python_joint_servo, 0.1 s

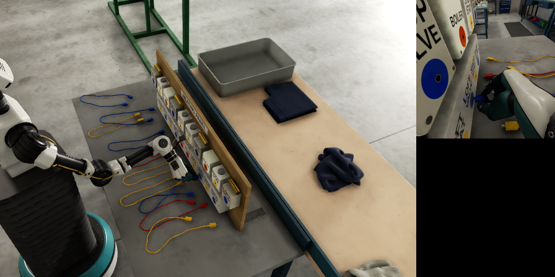R joints 36 13 62 -40 -82 129, 579 -495 70, 55 -33 -76, -52 -86 0, 2, tips 17 35 124, 19 60 126, 7 45 63, -10 43 56, -22 41 51. Torso joints 369. Base. Camera -145 -1343 1506, 47 50 -72, 75 -66 4
arm.servo_j([0.628, 0.227, 1.088, -0.695, -1.440, 2.251])
arm.gripper.move(0.002)
arm.move_thumb(0.017, 0.035, 0.124)
arm.move_index(0.019, 0.060, 0.126)
arm.move_middle(0.007, 0.045, 0.063)
arm.move_ring(-0.010, 0.043, 0.056)
arm.move_little(-0.022, 0.041, 0.051)
torso.move(0.369)
base.move(0.000, 0.000, 0.000)

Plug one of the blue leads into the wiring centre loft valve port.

arm.servo_j([0.602, 0.235, 1.129, -0.678, -1.437, 2.228])
arm.gripper.move(0.000)
arm.move_thumb(0.022, 0.056, 0.116)
arm.move_index(0.020, 0.037, 0.116)
arm.move_middle(0.007, 0.045, 0.062)
arm.move_ring(-0.010, 0.043, 0.055)
arm.move_little(-0.021, 0.041, 0.051)
